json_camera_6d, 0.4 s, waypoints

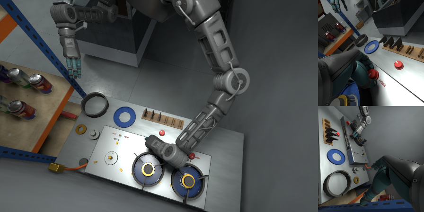R -398 -181 746, -32 64 70, 45 75 -48, 96, tips 15 -12 123, 21 106 124, 4 106 125, -13 107 122. L -21 200 808, -5 41 91, 78 58 -22, 36, tips 15 -21 124, 24 -72 125, 7 -72 126, -10 -40 65. Base. Camera 917, 4 -41 -91
{"right": {"position": [-0.398, -0.181, 0.746], "rotation": [0.836, -0.162, 0.525, 0.449, 0.751, -0.483], "gripper": 0.096, "thumb": [0.015, -0.012, 0.123], "index": [0.021, 0.106, 0.124], "middle": [0.004, 0.106, 0.125], "ring": [-0.013, 0.107, 0.122]}, "left": {"position": [-0.021, 0.200, 0.808], "rotation": [0.619, -0.703, 0.351, 0.784, 0.580, -0.221], "gripper": 0.036, "thumb": [0.015, -0.021, 0.124], "index": [0.024, -0.072, 0.125], "middle": [0.007, -0.072, 0.126], "ring": [-0.010, -0.040, 0.065]}, "base": [0.000, 0.000, 0.000]}

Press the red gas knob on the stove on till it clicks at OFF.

{"right": {"position": [-0.397, -0.181, 0.746], "rotation": [0.835, -0.162, 0.525, 0.449, 0.751, -0.483], "gripper": 0.096, "thumb": [0.015, -0.012, 0.123], "index": [0.021, 0.106, 0.124], "middle": [0.004, 0.106, 0.125], "ring": [-0.013, 0.107, 0.122]}, "left": {"position": [-0.020, 0.195, 0.797], "rotation": [0.619, -0.703, 0.351, 0.784, 0.580, -0.221], "gripper": 0.036, "thumb": [0.015, -0.021, 0.124], "index": [0.024, -0.072, 0.125], "middle": [0.007, -0.073, 0.126], "ring": [-0.010, -0.040, 0.066]}, "base": [0.000, 0.000, 0.000]}
